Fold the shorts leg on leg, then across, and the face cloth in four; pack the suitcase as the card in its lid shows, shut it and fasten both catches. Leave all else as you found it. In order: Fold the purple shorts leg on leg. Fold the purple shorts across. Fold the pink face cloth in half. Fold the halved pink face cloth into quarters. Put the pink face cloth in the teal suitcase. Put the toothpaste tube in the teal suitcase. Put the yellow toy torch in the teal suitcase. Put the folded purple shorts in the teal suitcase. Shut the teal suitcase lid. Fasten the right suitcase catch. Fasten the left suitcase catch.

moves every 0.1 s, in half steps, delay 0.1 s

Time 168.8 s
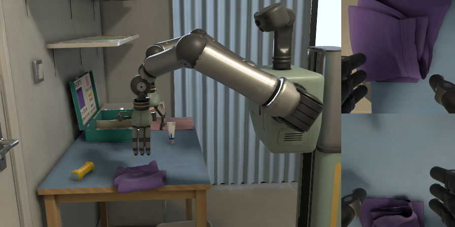C514 R477604618500600499600500497079t500451645i523547647m500548646r477547647e534518664 L473610569500600499495500600079t500549645i523453647m500453647r477453647e518519510

L498470471500468500500
L498472469500466500500
L498474469500464500500e508486485
L498474469500464500500e514480488
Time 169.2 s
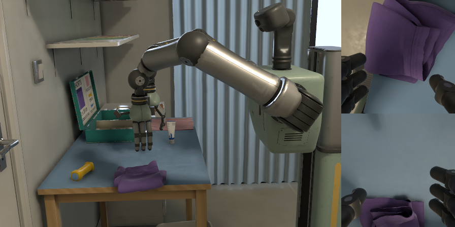C514 R477604618500600499600500497079t500451645i523547647m500548646r477547647e534518664 L472604563500600500470500596079t500549645i523453647m500453647r477453647e519516506

L500474470500462500500e510484487
L499474474500464500500
L499478476500466500500e506492489
L499478476500466500500e509486491
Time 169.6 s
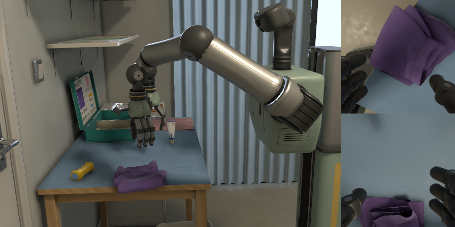C514 R477604618500600499600500497079t500451645i523547647m500548646r477547647e534518664 L471599558500600499448501586079t500549645i523453647m500453647r477453647e520514503

L499480476500466500500e507490491
L501480478500466500500e505494491
L501482480500468500500e507492495
L501482480500468500500e508488497
